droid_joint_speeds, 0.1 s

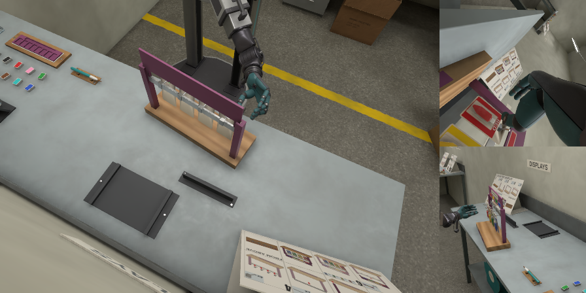R joints -57 62 37 -136 -38 46, 511 474 133, 99 -10 9, 10 99 -7, 38, tips 15 21 122, 21 74 123, 4 74 123, -13 74 120, -27 76 107. Torso joints 699. Base. Camera 995 604 820, -42 -18 -89, -49 87 5

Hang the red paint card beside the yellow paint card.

[-0.07, 0.00, -0.004, 0.09, -0.04, -0.07, 0.59, 0.000, 0.000, 0.000, 0.000, 0.000, 0.000, 0.000, 0.000, 0.000, 0.000, 0.000, 0.000, 0.000, 0.000, 0.000, 0.000, 0.000, 0.000, 0.00]
